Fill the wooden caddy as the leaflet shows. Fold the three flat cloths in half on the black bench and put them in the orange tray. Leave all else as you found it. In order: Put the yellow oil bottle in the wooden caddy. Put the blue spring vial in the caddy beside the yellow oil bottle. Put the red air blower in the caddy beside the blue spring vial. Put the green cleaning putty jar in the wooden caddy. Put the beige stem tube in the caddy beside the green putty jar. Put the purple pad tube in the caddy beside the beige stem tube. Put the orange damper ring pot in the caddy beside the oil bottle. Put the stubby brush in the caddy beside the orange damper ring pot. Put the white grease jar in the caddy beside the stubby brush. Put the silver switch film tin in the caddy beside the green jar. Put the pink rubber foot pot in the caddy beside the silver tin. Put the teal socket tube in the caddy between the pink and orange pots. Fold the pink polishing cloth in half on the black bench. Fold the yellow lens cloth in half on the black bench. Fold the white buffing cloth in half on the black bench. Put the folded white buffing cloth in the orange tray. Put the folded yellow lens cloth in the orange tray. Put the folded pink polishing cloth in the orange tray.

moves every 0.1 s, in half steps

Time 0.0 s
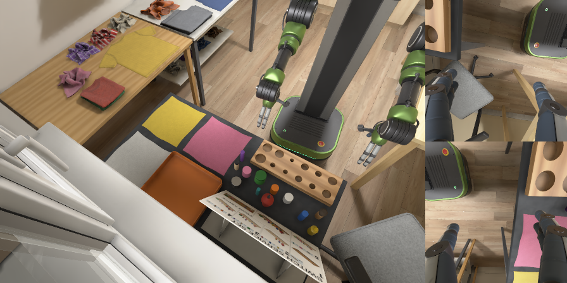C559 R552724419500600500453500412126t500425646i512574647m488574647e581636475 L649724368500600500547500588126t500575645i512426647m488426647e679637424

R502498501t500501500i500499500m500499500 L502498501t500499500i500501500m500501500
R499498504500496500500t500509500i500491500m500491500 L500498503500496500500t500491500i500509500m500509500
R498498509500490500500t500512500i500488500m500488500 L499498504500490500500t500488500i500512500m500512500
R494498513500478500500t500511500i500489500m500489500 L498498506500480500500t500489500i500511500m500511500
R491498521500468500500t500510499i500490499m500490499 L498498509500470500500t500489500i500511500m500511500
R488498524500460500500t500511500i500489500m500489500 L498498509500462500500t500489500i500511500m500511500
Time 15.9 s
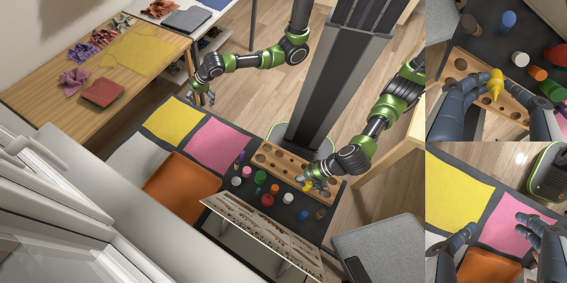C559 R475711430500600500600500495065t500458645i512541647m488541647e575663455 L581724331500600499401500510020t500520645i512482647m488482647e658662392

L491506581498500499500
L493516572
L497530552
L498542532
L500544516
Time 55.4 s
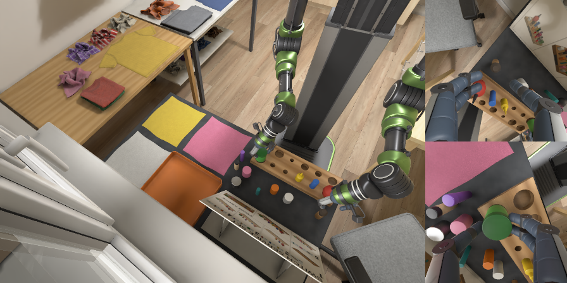C559 R541731371499600500586501550040t500472645i512529646m488529647e571663464 L593711305499600500400499497047t500533646i512468646m488468647e654660381

hold
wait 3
R500502500
R500504500
R500508500
R502510501
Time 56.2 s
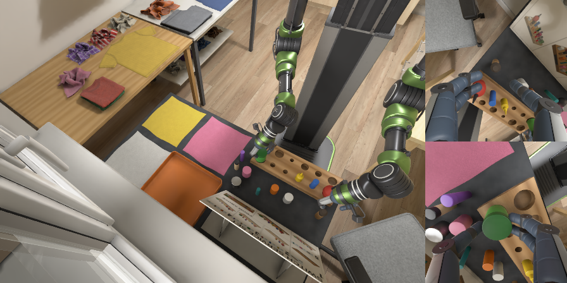C559 R541732371499600500586501550040t500472645i512529646m488529647e571663464 L593711305499600500400499497047t500533646i512468646m488468647e654660381

R502510501
R502510501
R502512501
R502512501
R502512501
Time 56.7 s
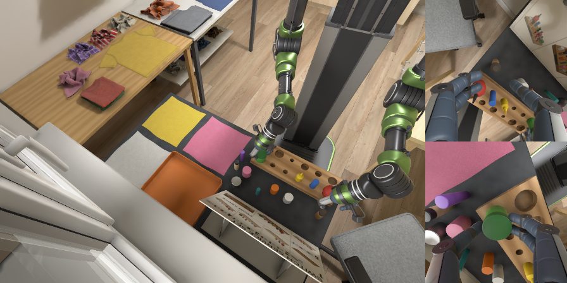C559 R541734371499600500586501550040t500472645i512529646m488529647e571663464 L593711305499600500400499497047t500533646i512468646m488468647e654660381

R500510500
R500510500
R499510502
R500512503
R500510503
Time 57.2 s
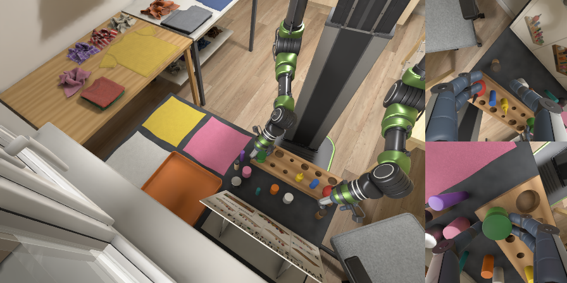C559 R541737371499600500586501550040t500472645i512529646m488529647e571663463 L593711305499600500400499497047t500533646i512468646m488468647e654660381

hold
R502498501
hold
hold
hold
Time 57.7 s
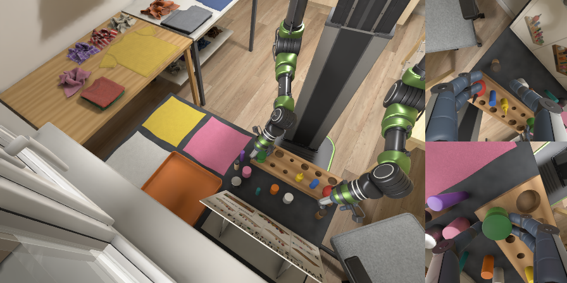C559 R541737371499600500586501550040t500472645i512529646m488528646e571663463 L593711305499600500400499497047t500533646i512468646m488468647e654660381

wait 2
Rt500509498i500492498m500492498
Rt500503500i500497500m500497500
Rt500499500i500501500m500501500
Rt500498500i500502500m500502500
Rt500497500i500503500m500503500
Rt500496500i500504500m500504500
Rt500492500i500507500m500507500
hold
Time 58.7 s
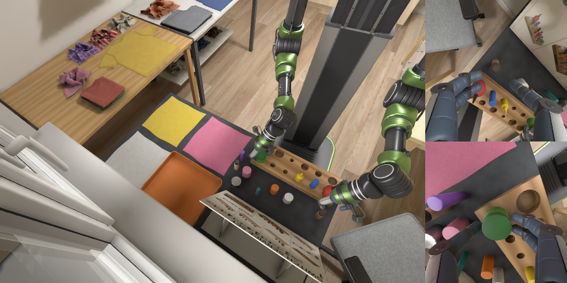C559 R541737371499600500586501550054t500464645i512535647m488535647e571663463 L593711305499600500400499497047t500533646i512468646m488468647e654660381

hold
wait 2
R500490503m500501500
R500480503
R500466503
R502454501
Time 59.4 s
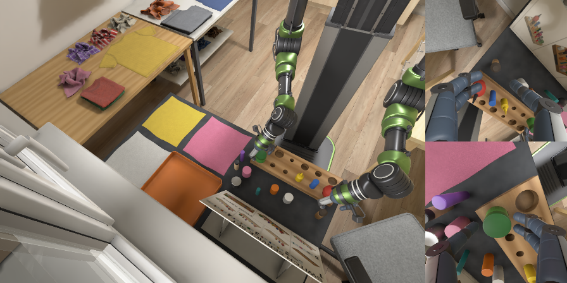C559 R541735371499600500586501550059t500461645i512538647m488538647e571663464 L593711305499600500400499497047t500533646i512468646m488468647e654660381

R502446501
R502444501
R502452501
R500464503
hold
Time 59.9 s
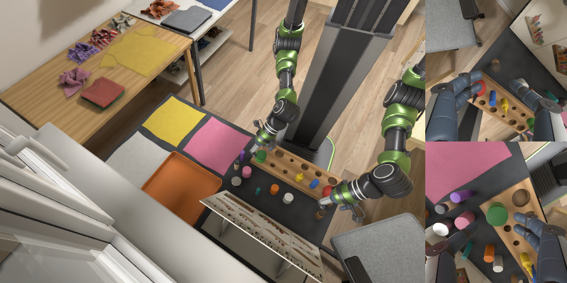C559 R541725371499600499586501551059t500461645i512538647m488538647e571662465 L593711305499600500400499497047t500533646i512468646m488468647e654660381

hold
hold
hold
hold
R491498498498506499500t500508500i500492500m500492500
R483496496498514499500t500501500i500499500m500499500
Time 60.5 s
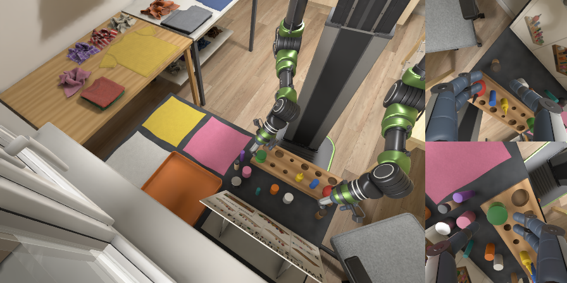C559 R540724371499600499587501549053t500464645i512535647m488535647e571662465 L593711305499600500400499497047t500533646i512468646m488468647e654660381

R468496492498524499500t500506499i500495499m500495499
R456494488500532500500t500505500i500495500m500495500
R449494484500538500500t500505500i500495500m500495500
R444494483500540500500t500504501i500496501m500496501
R443494485500542500500t500504500i500495500m500495500
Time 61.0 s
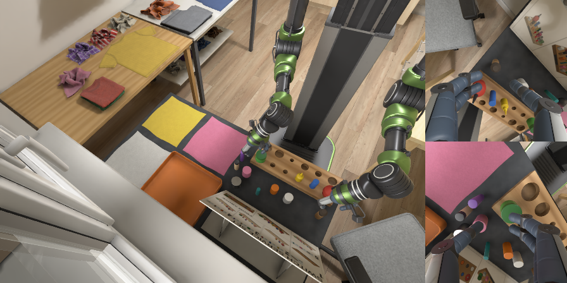C559 R532723368500600499595500530042t500470645i512530647m488529647e570663458 L593711305499600500400499497047t500533646i512468646m488468647e654660381

R443494485500542500500t500504499i500497499m500497499
R443492485500542500500t500502500i500497500m500497500
R443494485500540500500t500504499i500497499m500497499
R443494485500540500500t500500501i500499501m500499501
R443494485502540501500t500503500i500498500m500498500
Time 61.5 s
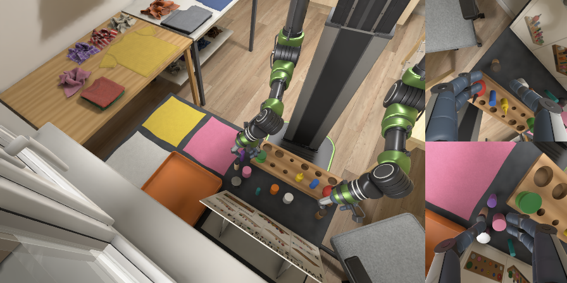C559 R521723365500600499600500503034t500474645i512526646m488525646e568663448 L593711305499600500400499497047t500533646i512468646m488468647e654660381

R447500486500542500500t500499501i500501501m500501501
R452508487500540500500m500501500
R464524491500530500500i500501500m500501500
R474538494
R486552499
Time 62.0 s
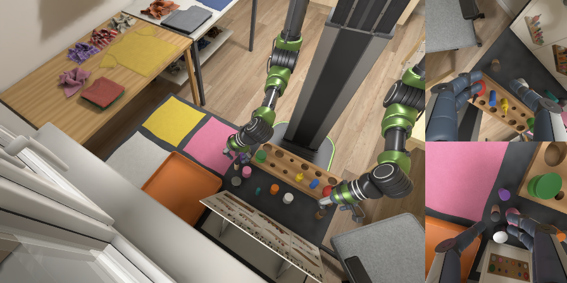C559 R513726362500600499598500483035t500473646i512526647m488526647e564662440 L593711305499600500400499497047t500533646i512468646m488468647e654660381

R493556499
R499550502
R502538501
R502524501
hold
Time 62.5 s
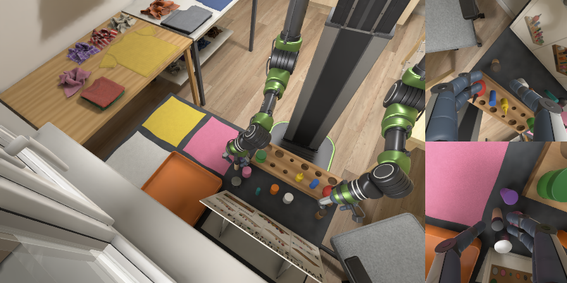C559 R512734362500600500598500482035t500473646i512526647m488526647e563662438 L593711305499600500400499497047t500533646i512468646m488468647e654660381

hold
hold
hold
Rt500505500i500496500m500496500
Ri500495500m500495500
R502498504t500506500i500495500m500495500
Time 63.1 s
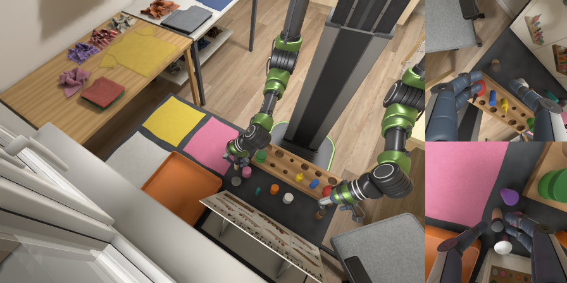C559 R512735362500600500598500482028t500477646i512523647m488523647e563662438 L593711305499600500400499497047t500533646i512468646m488468647e654660381

Rt500506500i500495500m500495500
Rt500506500i500495500m500495500
Rt500506500i500495500m500495500
Rt500506500i500495500m500495500
R500500500t500506500i500495500m500495500
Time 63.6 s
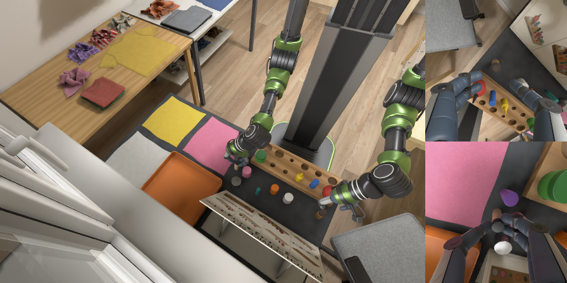C559 R512735363500600500598500482014t500485646i512517647m488517647e563662438 L593711305499600500400499497047t500533646i512468646m488468647e654660381

Rt500500499i500498500m500499500
Rt500505498i500497499m500496499
Rt500509496i500494497m500493497
Rt500512495i500492497m500491497
hold
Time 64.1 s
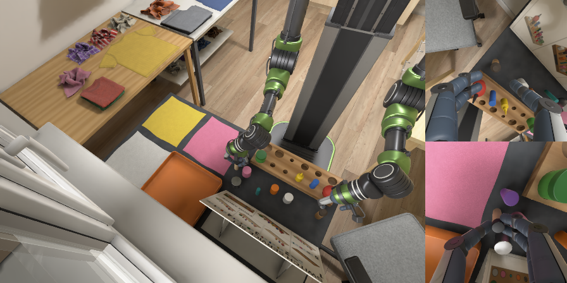C559 R512735362500600500598500482012t500487645i512515646m488516647e563662438 L593711305499600500400499497047t500533646i512468646m488468647e654660381

Rm500491497
Ri500492497
hold
hold
R500486503
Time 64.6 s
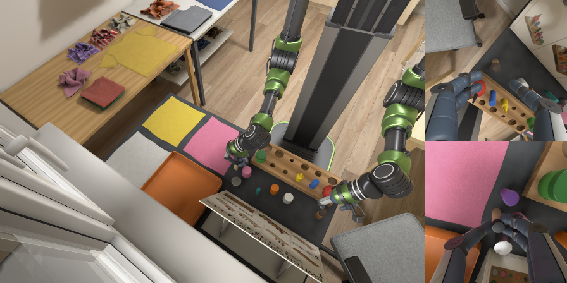C559 R512735362500600500598500482012t500487645i512515646m488516647e563662438 L593711305499600500400499497047t500533646i512468646m488468647e654660381

R500472503
R502450501
R504436501
R510430500
R517434498500498500500
